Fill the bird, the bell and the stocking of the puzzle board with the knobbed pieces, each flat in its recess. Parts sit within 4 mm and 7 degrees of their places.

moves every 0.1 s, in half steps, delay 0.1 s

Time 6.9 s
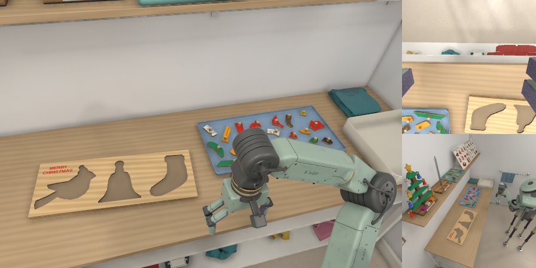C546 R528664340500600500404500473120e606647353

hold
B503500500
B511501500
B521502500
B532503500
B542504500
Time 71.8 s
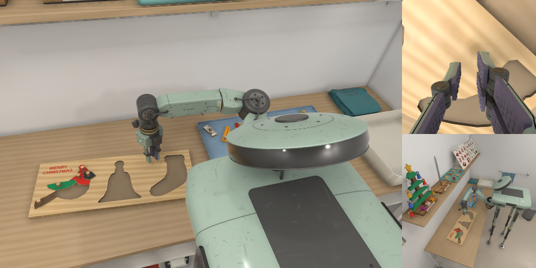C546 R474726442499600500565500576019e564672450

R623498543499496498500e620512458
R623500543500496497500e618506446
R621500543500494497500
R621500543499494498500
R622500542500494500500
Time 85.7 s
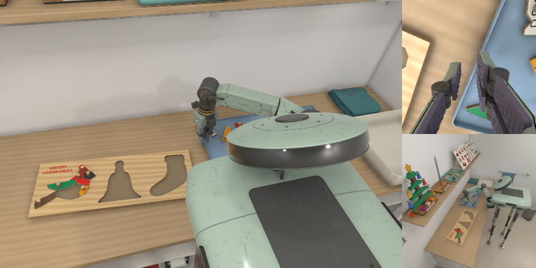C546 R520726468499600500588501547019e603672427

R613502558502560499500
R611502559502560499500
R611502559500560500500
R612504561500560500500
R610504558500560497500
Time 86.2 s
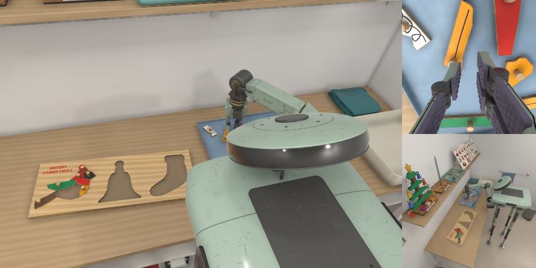C546 R554726486499600500599501486019e612672416

R610502558500560497500e509506489
R611504559502560499500
R612506561502560499500
R606506556502556499500
R597506553502552499500
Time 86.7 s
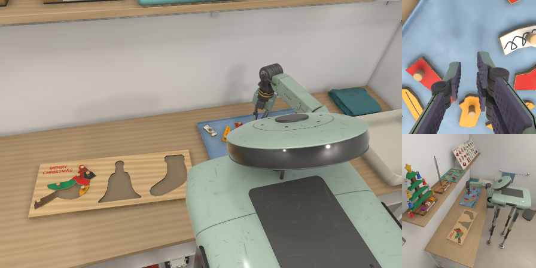C546 R584728501499600500576500435019e613674416

R579508545502544499500
R562510534500534497500
R538510522500522497500
R522512516502512499500
R507508508502504499500
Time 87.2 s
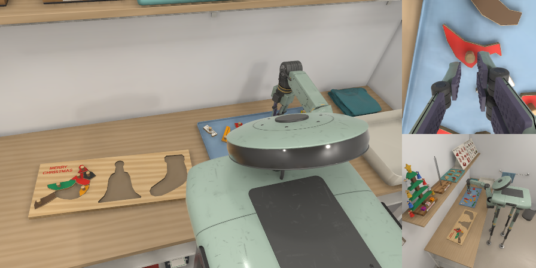C546 R599730509500600499555500417019e610676420

hold
hold
R500500500
R500502500
R500516500
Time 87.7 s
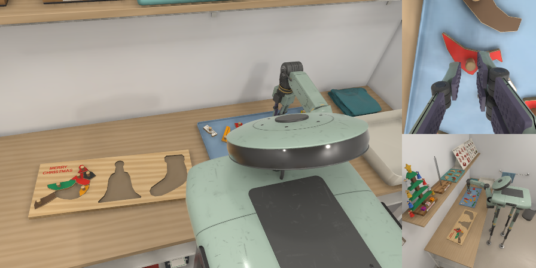C546 R600731509500600500554500416019e610676420

R500532500
R500530500
R500518500
R500508500
R500504500
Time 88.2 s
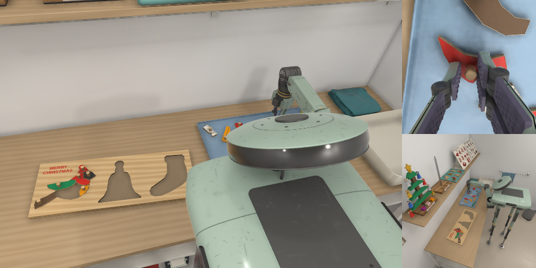C546 R600736509500600500555500416019e611679420

hold
hold
R500502500500500500490
hold
hold
R500502500500500500492
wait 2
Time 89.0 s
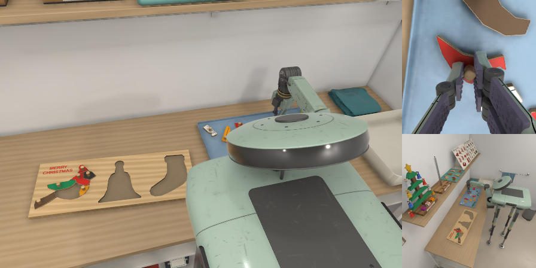C546 R600736509500600500555500416011e611679420

R500492500
R500476500
R497462500
R492460497500498500500
R482466492500496500500
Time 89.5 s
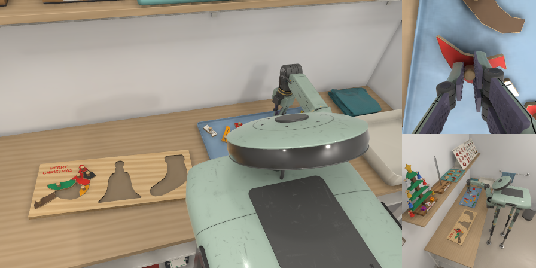C546 R599730509500600500555500416011e611676420

R467476481500490500500
R447484470498484501500
R426492461498478501500
R407496452500474500500
R399496445500472500500
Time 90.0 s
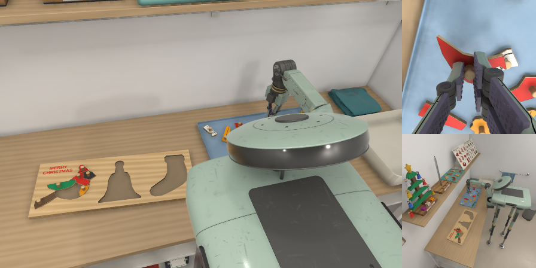C546 R585726502501600500566500425011e612672415

R393496442498470501500
R390496442498468501500
R387498442498468501500
R390496442498468501500e489498515
R390496442498468501500
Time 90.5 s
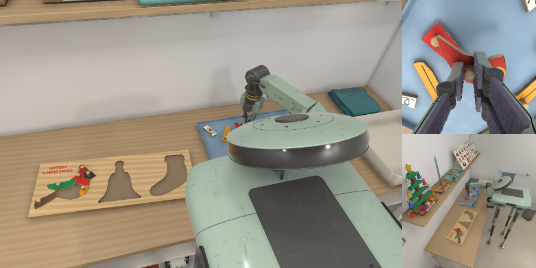C546 R556725486501600501585500447011e611668415

R390498442498468501500
R392498444498468501500e474500537
R390498442498468501500e468522552
R389498443498468501500e461524558
R387500442498468501500
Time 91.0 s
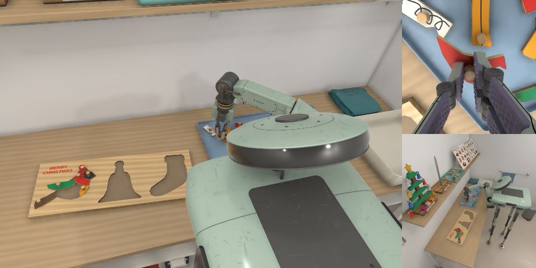C546 R526724470501600501597499475011e602670426

R390498442498470501500
R390498442498470501500
R390500442498468501500
R392500444500468503500
R390500442500468503500e407516558
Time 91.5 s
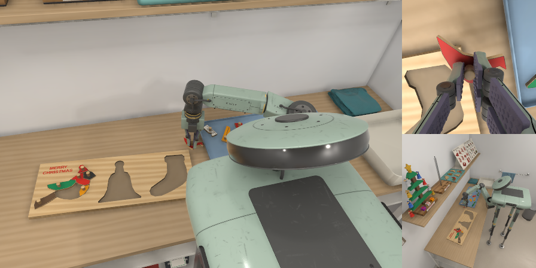C546 R496724454501600500600499504011e582667441

R392500444500470500500e398532560
R390502442500468500500e388518548
R392502444500468500500e387500533
R390502442500468503500
R390502442500470503500
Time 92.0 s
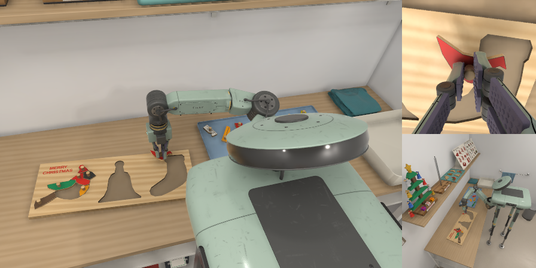C546 R466724439501600500594499534011e552670452

R392502444500470503500
R390502442501468502500
R390504442501468502500
R392504444500470503500
R393504445498470501500
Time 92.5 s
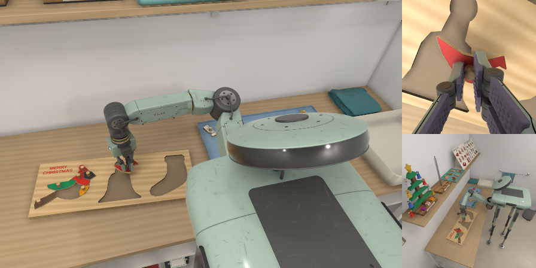C546 R434725421501600500579499562011e519670450

R389504443498468501500e383518464
R393504445500470503500e391520458
R400506450501472502500
R412506455501474502500
R429506464500480503500
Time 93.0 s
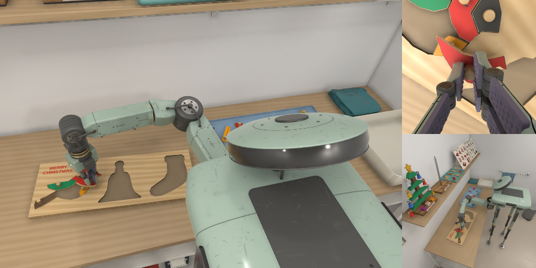C546 R408726407502600500560499580011e489674437

R449508476501486504500
R469508490500490503500
R485508498
R494504500
hold
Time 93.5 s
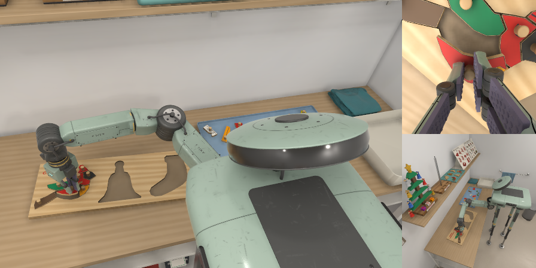C546 R398728402500600500552500586011e482676433

hold
hold
R501502502
R500506500
R498510501
R500512500
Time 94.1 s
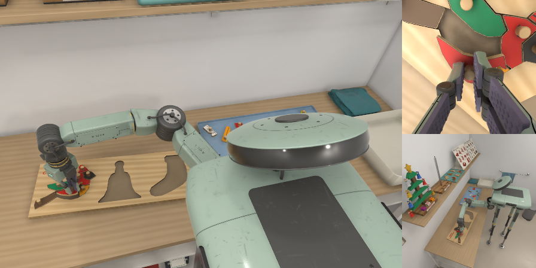C546 R398729402500600500552500585011e482677433

R501512502
R501512502
R500510500
R500510500
R500512500
